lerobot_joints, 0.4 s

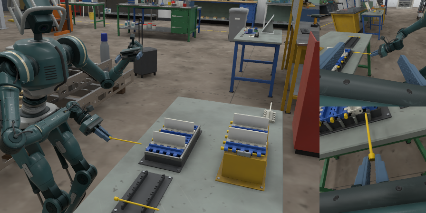R joints 34 38 -72 128 -13 -85 -103, 447 -115 48, 85 0 -52, 0 -100 0, 11. L joints 18 41 23 115 -57 88 -51, 374 248 319, 18 -98 -11, -96 -16 -22, 110. Torso joints 406. Base. Camera 1089 -1216 709, -31 87 -37, 94 35 2
{"right_j1.pos": 34.2, "right_j2.pos": 38.1, "right_j3.pos": -72.0, "right_j4.pos": 128.0, "right_j5.pos": -12.7, "right_j6.pos": -85.4, "right_j7.pos": -103.3, "right_grip.pos": 10, "left_j1.pos": 17.6, "left_j2.pos": 40.6, "left_j3.pos": 23.5, "left_j4.pos": 115.0, "left_j5.pos": -56.6, "left_j6.pos": 88.4, "left_j7.pos": -50.9, "left_grip.pos": 100, "t1.pos": 406.2, "forward.pos": 0.0, "left.pos": 0.0, "turn_left.pos": 0.0}

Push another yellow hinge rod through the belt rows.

{"right_j1.pos": 36.3, "right_j2.pos": 33.5, "right_j3.pos": -71.8, "right_j4.pos": 121.9, "right_j5.pos": -11.7, "right_j6.pos": -83.9, "right_j7.pos": -104.1, "right_grip.pos": 0, "left_j1.pos": 17.5, "left_j2.pos": 40.6, "left_j3.pos": 23.5, "left_j4.pos": 115.0, "left_j5.pos": -56.5, "left_j6.pos": 88.4, "left_j7.pos": -50.9, "left_grip.pos": 100, "t1.pos": 406.2, "forward.pos": 0.1, "left.pos": 0.2, "turn_left.pos": 0.0}
